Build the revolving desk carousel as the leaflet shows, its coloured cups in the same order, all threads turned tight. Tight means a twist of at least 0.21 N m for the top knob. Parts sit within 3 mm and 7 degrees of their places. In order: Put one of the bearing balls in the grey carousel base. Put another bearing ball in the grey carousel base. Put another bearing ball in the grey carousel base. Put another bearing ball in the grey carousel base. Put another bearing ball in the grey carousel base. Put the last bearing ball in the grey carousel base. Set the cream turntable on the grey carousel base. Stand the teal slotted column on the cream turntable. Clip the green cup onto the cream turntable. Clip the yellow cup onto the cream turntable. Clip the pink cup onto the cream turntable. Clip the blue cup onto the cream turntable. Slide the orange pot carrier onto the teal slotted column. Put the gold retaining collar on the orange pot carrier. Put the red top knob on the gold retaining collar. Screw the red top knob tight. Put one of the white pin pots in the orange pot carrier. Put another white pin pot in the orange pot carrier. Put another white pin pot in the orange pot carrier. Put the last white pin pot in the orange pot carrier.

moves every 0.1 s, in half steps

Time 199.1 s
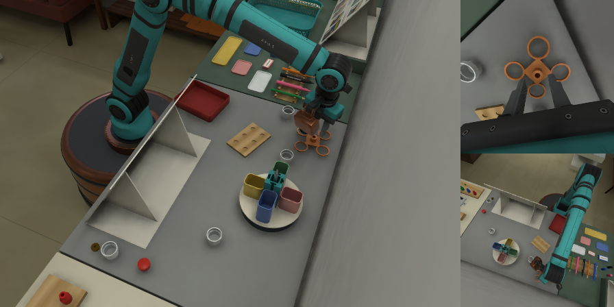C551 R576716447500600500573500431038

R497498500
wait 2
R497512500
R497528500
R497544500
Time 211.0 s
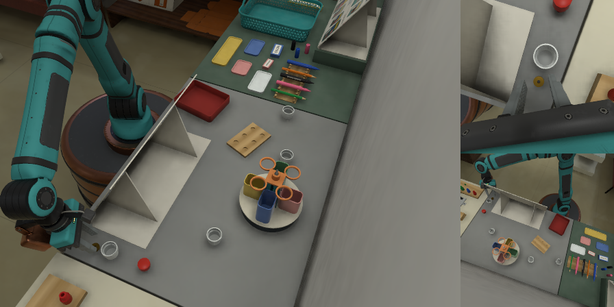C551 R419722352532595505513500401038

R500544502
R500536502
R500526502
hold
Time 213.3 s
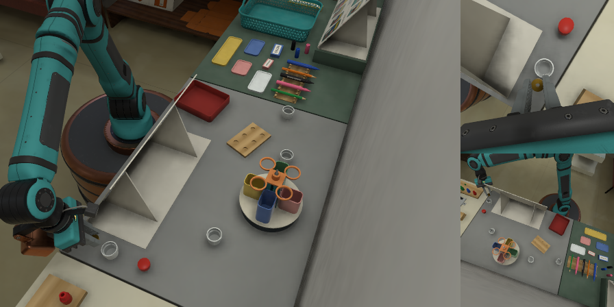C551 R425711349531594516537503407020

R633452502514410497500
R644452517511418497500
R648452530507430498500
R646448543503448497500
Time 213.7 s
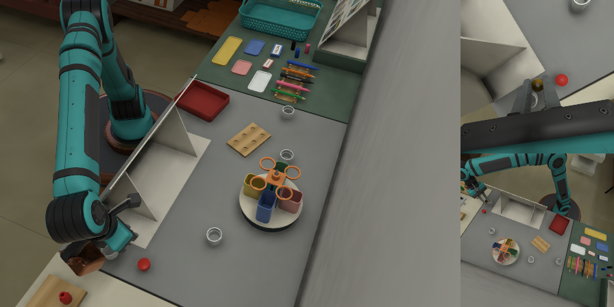C551 R449703350519592535577508437020

R643446554499460498500
R640448558499470498500
R641448561496474498500
R640448562496476497500
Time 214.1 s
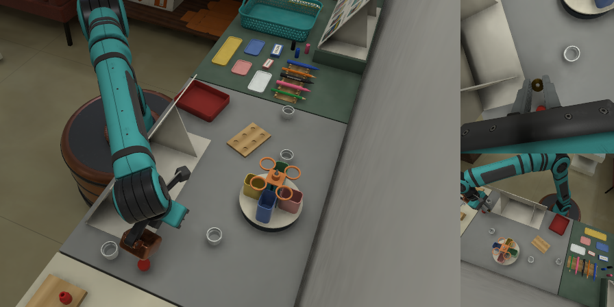C551 R474694360511592537589507455020

R640448564494478496500
R640448566494478496500
R640446565494478496500
R640448565496478495500
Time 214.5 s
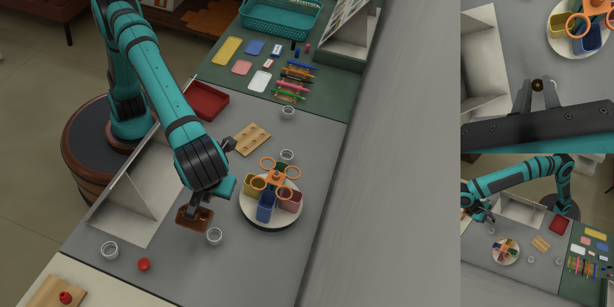C551 R499685371507593535595505468020

R640450565496480495500
R638456565496480495500
R635462564495482495500
R616478555495484497500
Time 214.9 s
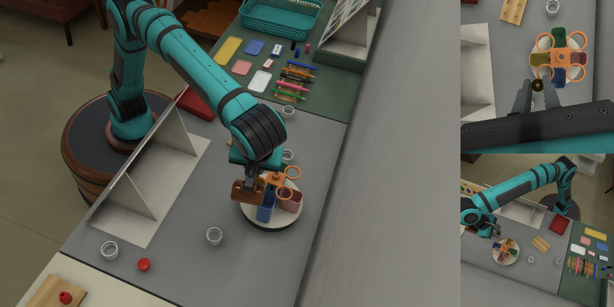C551 R523677381505594533598502480020

R590496543497488496500
R555518527499492496500
R528532514500496498500
R509528505
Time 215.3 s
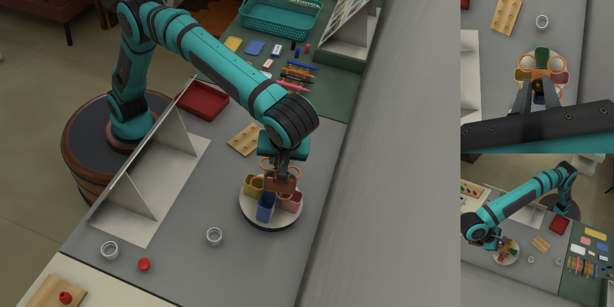C551 R535679387504595532599500487020

R503514504
hold
hold
hold
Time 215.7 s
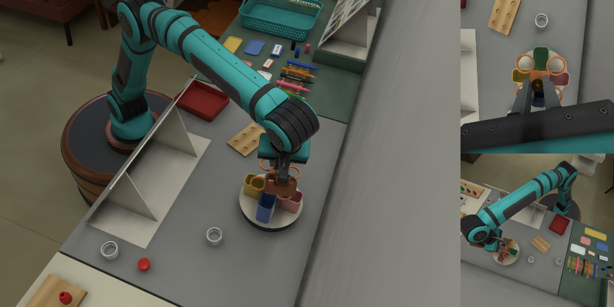C551 R536681387504595532599500487020

R498498502
R498500502
R498504502
R500506502
R500508502
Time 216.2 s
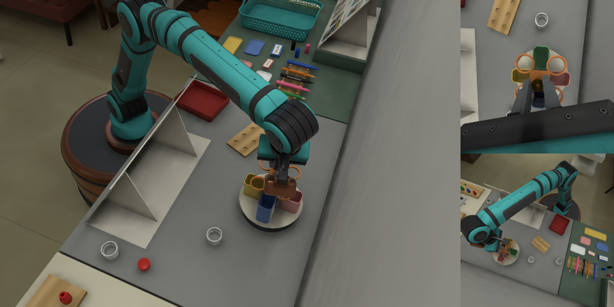C551 R536683387504595532599500487020

R500508502
R498508502
R498508502
R498510502
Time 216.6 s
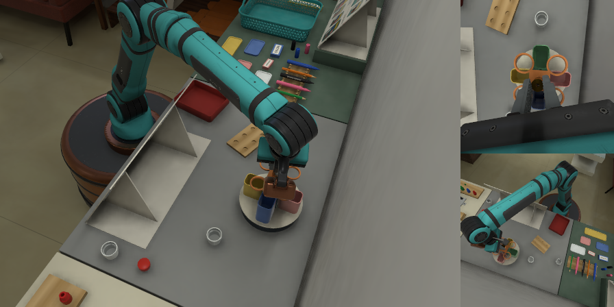C551 R536685387504595532599500487020

R501510504
R501510504
R501510504
R498510502
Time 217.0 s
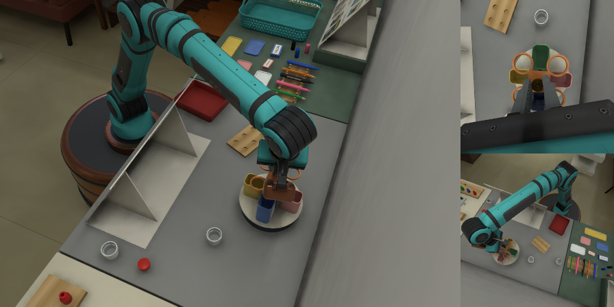C551 R536687387504595532599500487020

R498510502
R498508502
R500504502
hold
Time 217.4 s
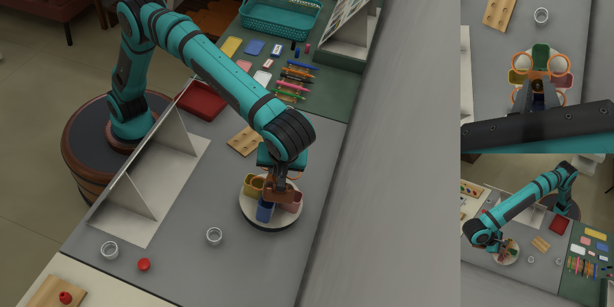C551 R536689387504595532599500487020

hold
R500498502500500500512
hold
hold
R499498504
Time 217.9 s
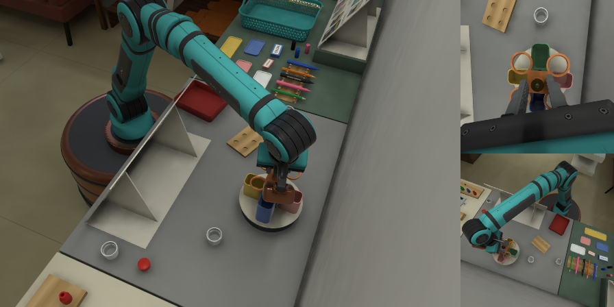C551 R536689387504595532599500487032

R498486502500498500500
R496464503
R487448494496490501500
R470450484490478499500
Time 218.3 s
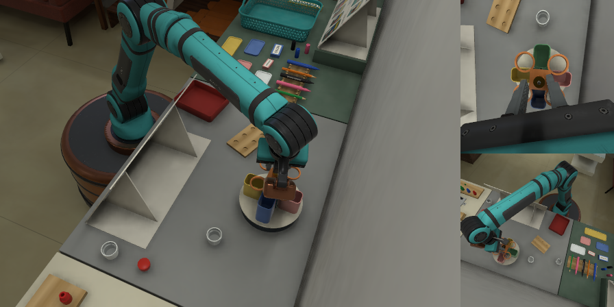C551 R535683386503595531599500490032

R445470464484460498515
R421492446476442496500
R403512432470426493500
R393524424467416488500
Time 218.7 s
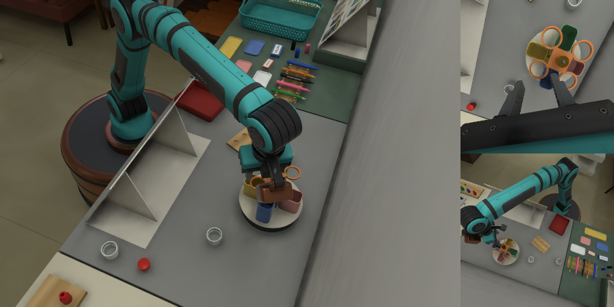C551 R521682376497598518597498525047

R389534422467412483500
R388542418467412478500
R388544420469410473500
R389546422472410469500
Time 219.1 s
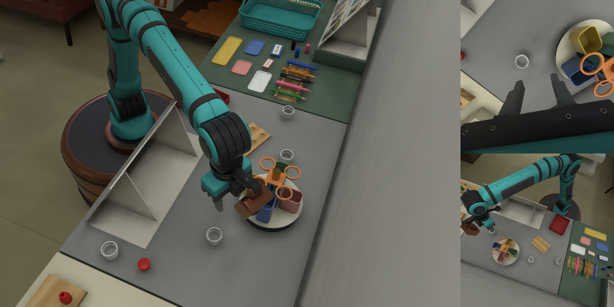C551 R504689364505600502574495567047

R388546424477410466500
R387546427483414464500
R384544430487422463500
R380542437488430464500
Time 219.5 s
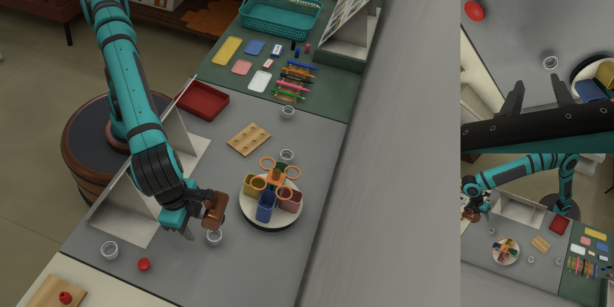C551 R482699349529596500523493597047

R378542447489446464500
R373540455489464463500
R382542465489484467500
R395546472489498472500
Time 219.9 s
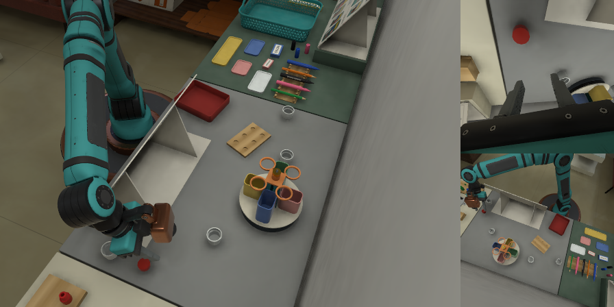C551 R461706341549587501501498600047

R426552483492504480500
R456552493
R482540498
R496522502
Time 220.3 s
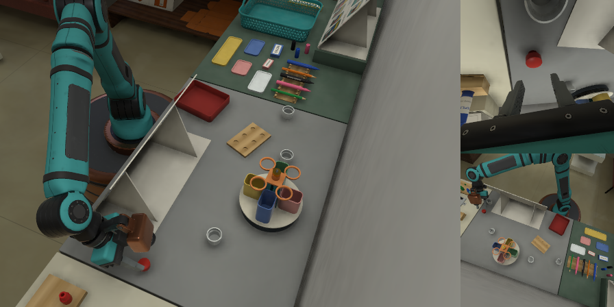C551 R453715339555584498503500600047

R498506502
R500498502500500500500
hold
hold
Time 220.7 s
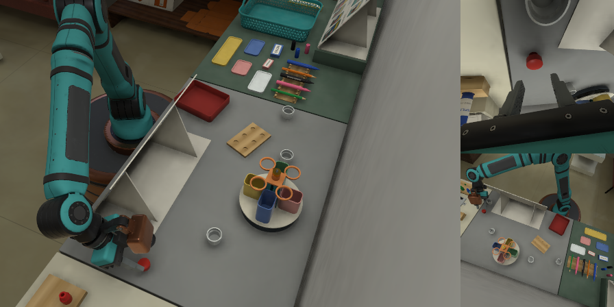C551 R453716339555584498503500600047

R500512502
R500528504
R500544504
R500546504
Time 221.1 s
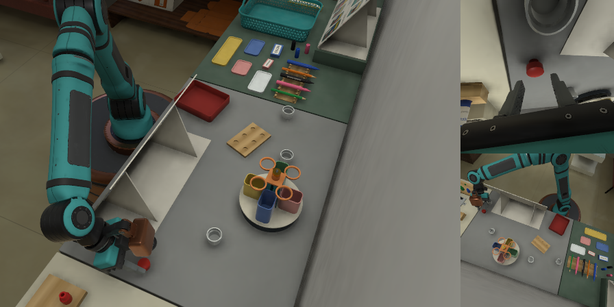C551 R453721339555584498503500600047

R498538502
R498528502
hold
hold
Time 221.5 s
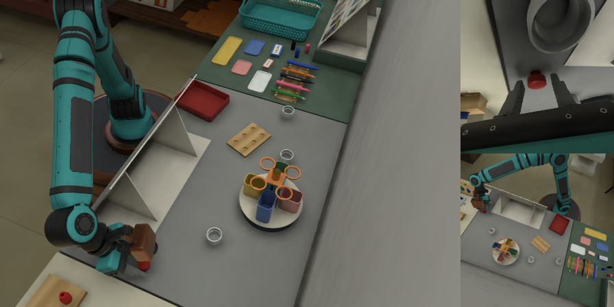C551 R453726339555584498503500600047

R500498502
R500496502500500500489
hold
hold
hold
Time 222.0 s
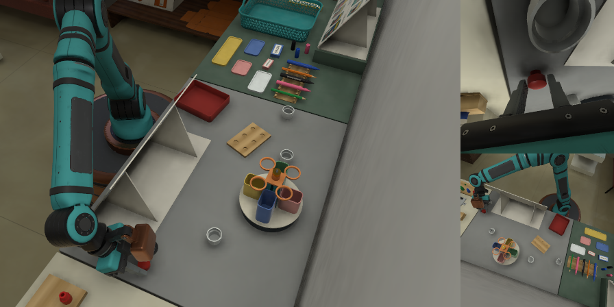C551 R453726339555584499503500600036

R500498502500500500464
hold
hold
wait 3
R502468504
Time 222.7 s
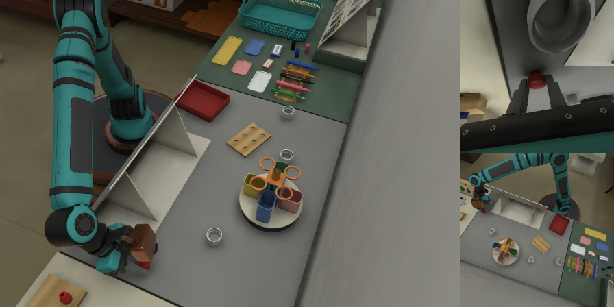C551 R453726339555584499503500600031

R510438508500496500500
R533400521502486500500
R561386534504476500500
R590386549506472500500
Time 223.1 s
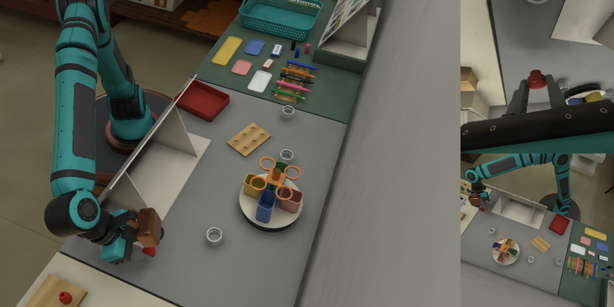C551 R460710342554584504494498600031

R610394559506476500500
R621408569
R627418573502496498500
R629428576500506498500
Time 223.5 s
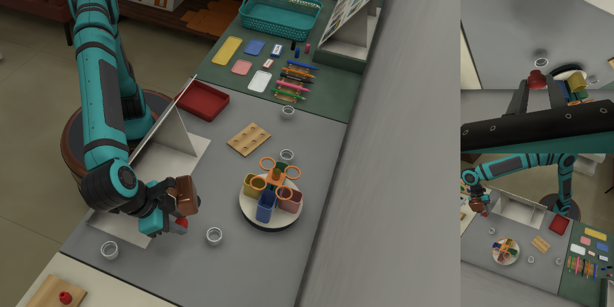C551 R481695354553584511487496599031

R631432576498512498500
R633434577498516498500
R633436578496518498500
R632438579496520498500
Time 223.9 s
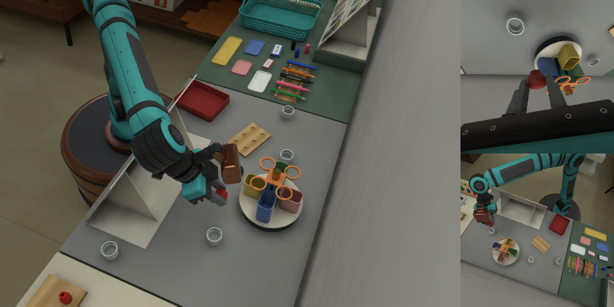C551 R504684367554584505496497600031

R632440579496520500500
R632442579496520498500
R629452577496520498500
R611468568498518498500
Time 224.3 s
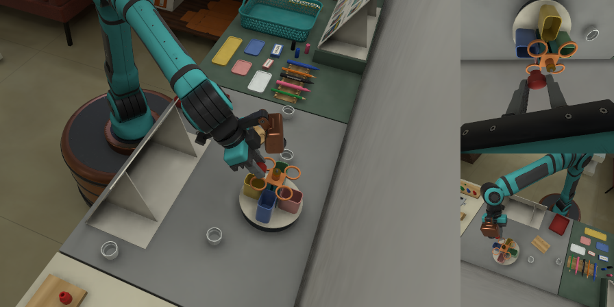C551 R527675380554584496508499600031

R588488554498514498500
R553514533
R528532517
R509528507500502500500
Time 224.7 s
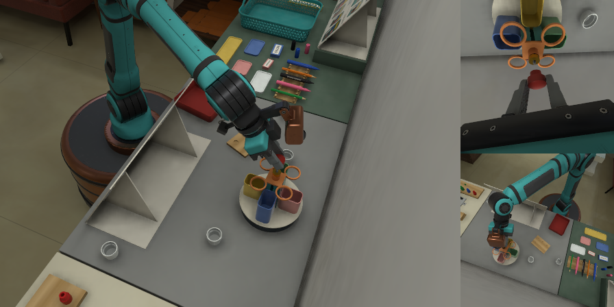C551 R537677386554584493513500599031

hold
hold
hold
R498498502
R498502502
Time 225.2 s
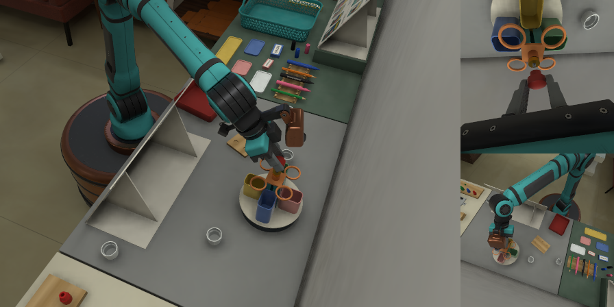C551 R537679386554584493513500599031

R498504502
R500506502
R500508502
R500510502
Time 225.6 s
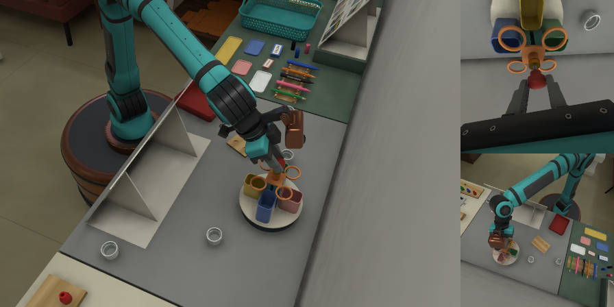C551 R537680386554584493513500599031

R498510502
R498510502
R501510504
R501506504
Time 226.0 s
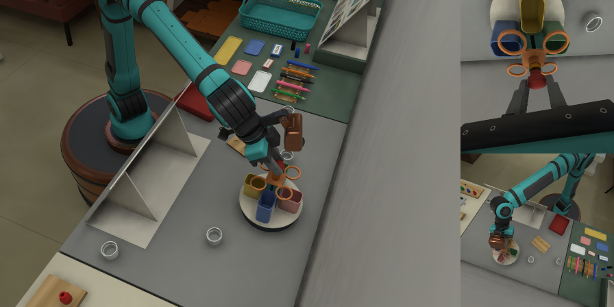C551 R537683386554584493514500599031

hold
R500496502
hold
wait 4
R500498502500532500500
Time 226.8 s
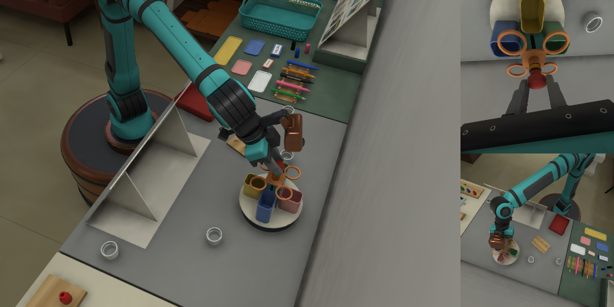C551 R537683386554584493514500599031

R500498500500562500500
R500498500500586500500
R498498501500588500500
R498498501500586500500
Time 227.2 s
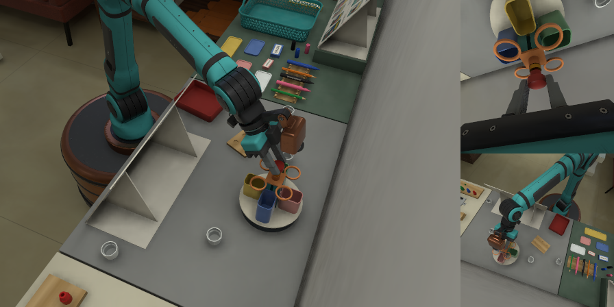C551 R537683385546584471553500585031

R498498501500584500500
R498498501500584500500
R496498502501584499500
R496498502501586498500
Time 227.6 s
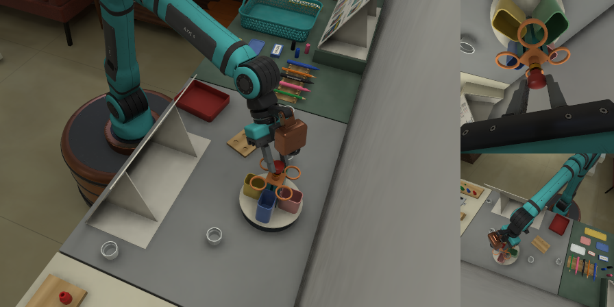C551 R536683385526584452588501548031

R496498503501590498500
R495498502501594498500
R495498503500596498500
R496498504500596500500
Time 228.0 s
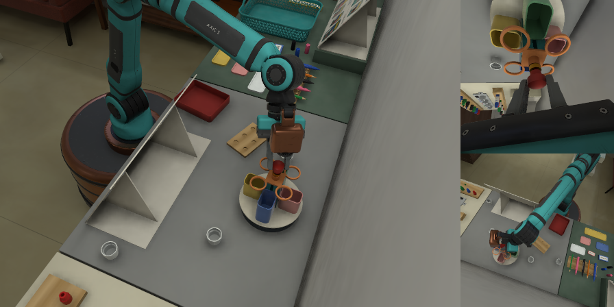C551 R536683384497584445600500495031

R496498504500596500500
R495498505500596500500
R496498506499596498500
R497498506500596500500
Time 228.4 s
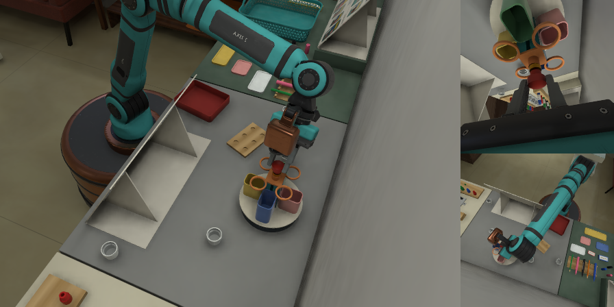C551 R535683385468584456581500441031

R498498507500596500500
R497498506500584500500
R498498506501554498500
hold
